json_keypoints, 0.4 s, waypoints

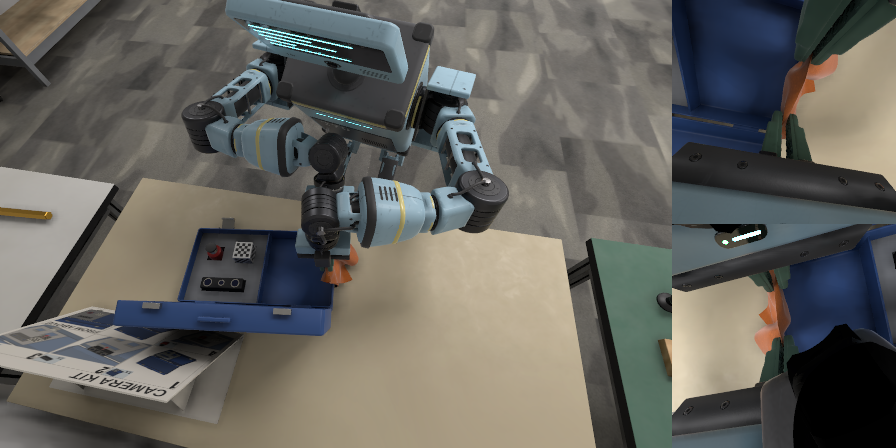R 485 93 124, 41 16 -90, 35 -94 -1, 3. L 567 117 120, 9 4 -100, -34 94 1, 7. Base. Camera 812 271 823, -44 -22 -87, -39 92 -3
{"right": {"points": [435.7, 73.6, 231.8, 481.3, 103.4, 124.2, 489.3, 81.7, 124.1]}, "left": {"points": [556.2, 112.5, 239.5, 561.9, 129.8, 120.1, 571.2, 104.0, 120.0]}, "base": [0.0, 0.0, 0.000]}

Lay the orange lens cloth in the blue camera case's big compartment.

{"right": {"points": [462.0, 0.4, 181.1, 508.1, 28.4, 73.5, 514.9, 9.6, 73.4]}, "left": {"points": [581.9, 40.4, 189.7, 588.0, 57.7, 70.3, 597.4, 31.6, 70.2]}, "base": [-0.1, 0.3, 0.000]}
